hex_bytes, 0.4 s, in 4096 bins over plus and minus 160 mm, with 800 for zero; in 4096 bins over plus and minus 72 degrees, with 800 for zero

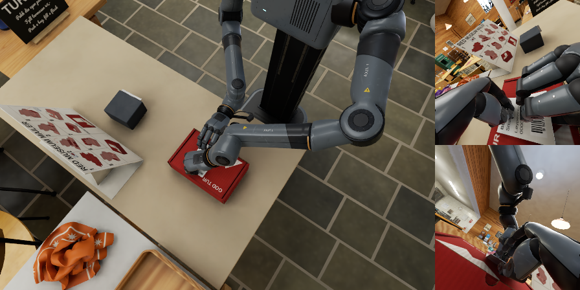R -66 910 328, -40 52 -75, -30 -85 -43, 23, tips 17 25 123, 25 64 125, 6 64 124, -14 64 121. L -108 926 274, 0 100 0, 100 0 -1, 0, tips 16 -42 123, 24 -52 125, 6 -50 124, -13 -51 121. Base. Camera 1821, -4 93 35, 100 4 0

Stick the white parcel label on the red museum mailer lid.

8077E17AC800800800CCB7F5817800800800800800800800800800800800800800800800800FFF7FF8198028007EA801800800800800800800800800800
